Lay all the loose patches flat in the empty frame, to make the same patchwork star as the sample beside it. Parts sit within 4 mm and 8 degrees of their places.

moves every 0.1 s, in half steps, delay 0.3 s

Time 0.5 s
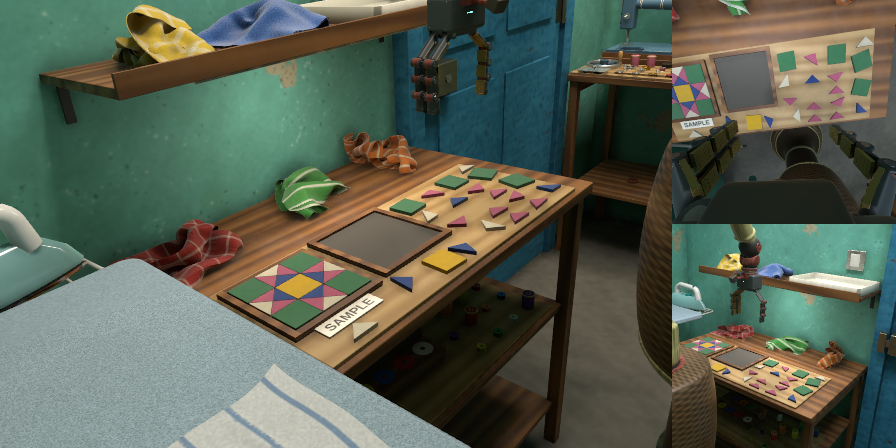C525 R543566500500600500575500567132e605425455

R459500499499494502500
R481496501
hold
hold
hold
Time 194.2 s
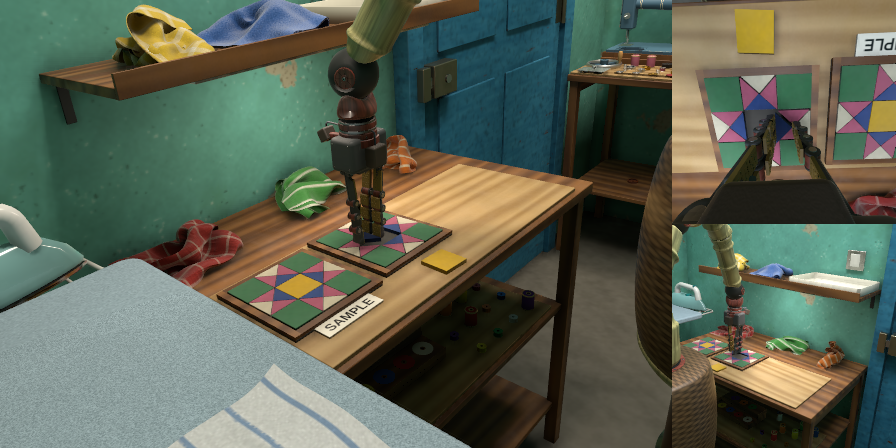C525 R506616487501600500431500428026e565463461

R495498495
hold
R502496499
hold
hold
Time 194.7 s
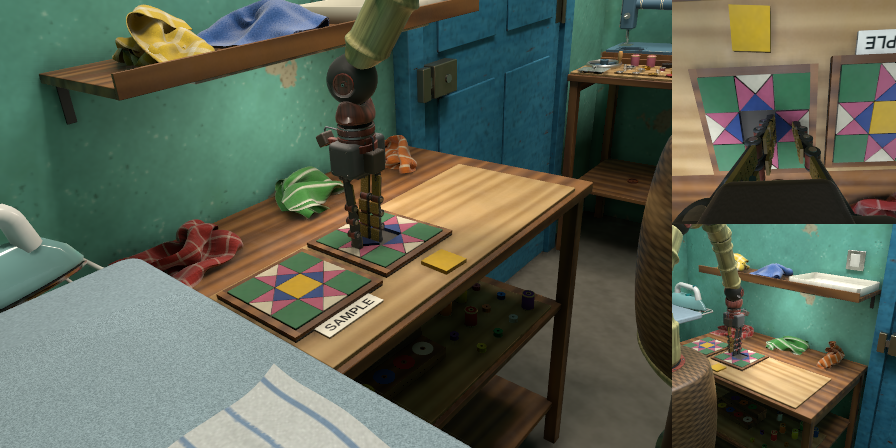C525 R505617486501600500431500428026e564465461

hold
hold
hold
R502496501500500500537
hold
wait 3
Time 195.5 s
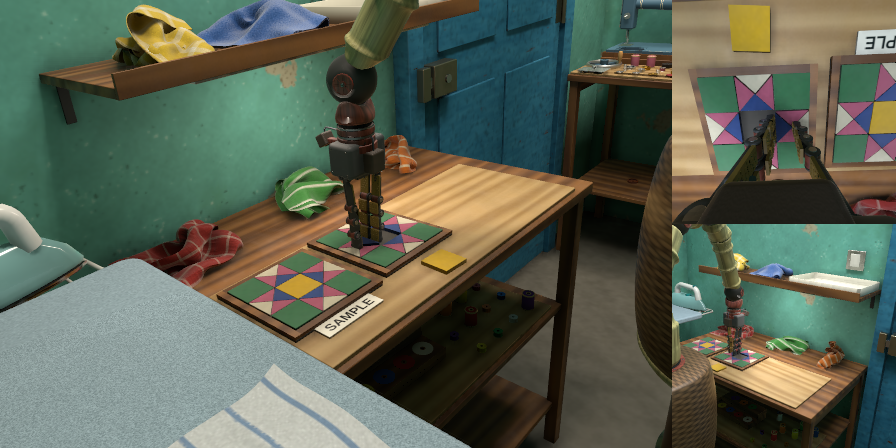C525 R505617486501600500431500428026e564465461

hold
hold
hold
hold
hold
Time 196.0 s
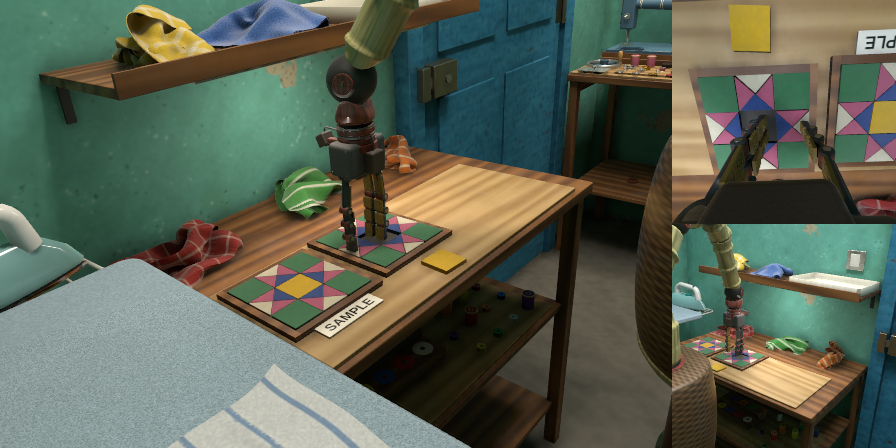C525 R505617486501600500431500428062e564465461

R502490499
R502480499
R509476496500508500500
R519480491500524500500
R536484481500548500500
R556482472500574500500
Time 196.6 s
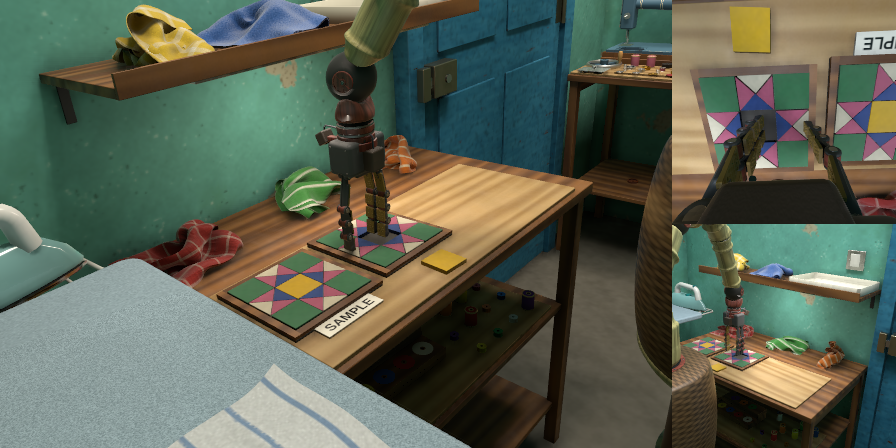C525 R505615486501600500430500429063e566462461

R568484465500592500500
R570488464500596500500
R570494464500596500500
R568500465498598499500
R565504466498594499500
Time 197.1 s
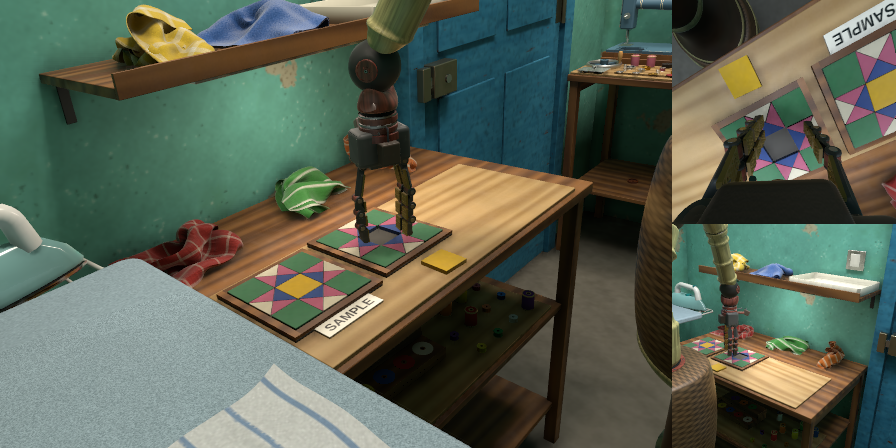C525 R518611479500600500401500483063e573454456

R560506471500584500500
R550506477500566500500
R534504482498544499500
R519502491499524498500
hold
